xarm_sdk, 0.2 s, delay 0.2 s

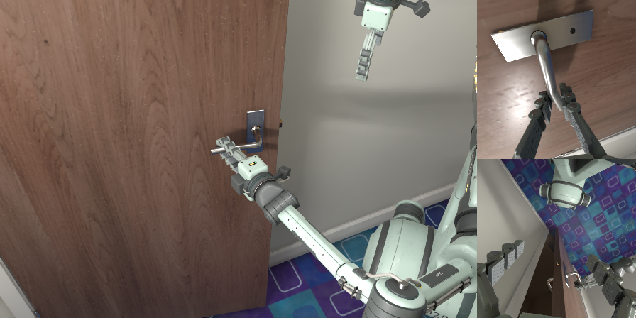R 406 -34 1223, 0 0 -100, 0 100 0, 116. L 676 143 1018, 79 -59 -17, -11 14 -98, 15. Camera 312 942 2020, 24 -59 -77, -93 -37 0
right.set_servo_cartesian([406.5, -33.8, 1223.2, 179.9, 0.0, 179.9])
right.set_gripper_position(850)
left.set_servo_cartesian([676.2, 143.3, 1018.0, -100.0, 2.3, -127.5])
left.set_gripper_position(109)

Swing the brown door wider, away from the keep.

right.set_servo_cartesian([406.2, -33.1, 1223.4, 179.9, 0.0, 179.9])
left.set_servo_cartesian([654.4, 186.8, 1016.9, -99.5, 3.7, -131.9])
left.set_gripper_position(0)
